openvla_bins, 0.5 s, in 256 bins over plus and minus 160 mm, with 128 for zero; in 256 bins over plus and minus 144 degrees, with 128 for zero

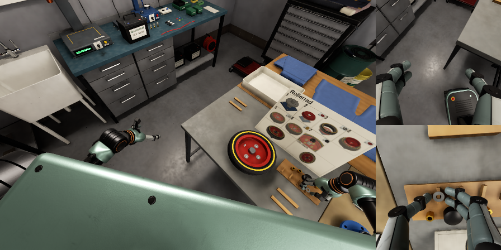R 614 330 702, 0 51 86, -64 -66 39, 26, tips 0 -22 145, 12 21 146, -12 21 146. L -211 39 730, 25 -8 97, 92 34 -21, 107, tips 0 63 145, 12 -61 147, -12 -62 147. Base. Camera 797, 0 -51 -86

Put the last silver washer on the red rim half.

128 129 129 128 128 128 35 128 131 128 128 125 128 128 125 128 128 128 128 128 128 128 216 128 128 128 128 128 128 128 128 128 128 128 128
